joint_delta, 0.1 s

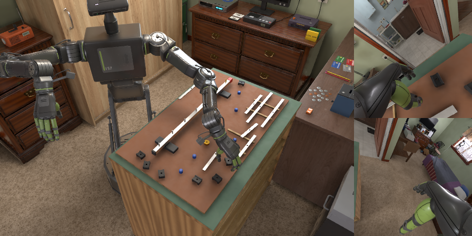R joints 111 47 -87 97 -102 82 -130, 549 -215 1163, 0 0 -100, 100 0 0, 96, tips 15 -12 123, 21 106 124, 4 106 125, -13 107 122, -28 104 102. L joints 68 42 -60 57 38 -72 57, 654 445 924, 0 0 -100, -73 -68 0, 57, tips 15 -11 124, 24 -83 125, 6 -83 125, -10 -40 66, -21 -39 59. Torso joints 432. Base. Camera 1357 153 1926, -71 8 -70, 14 99 -3

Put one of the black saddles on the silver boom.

L503494499495498499500501t500500500i500500500m501500500r500500501l500500499 B500500500
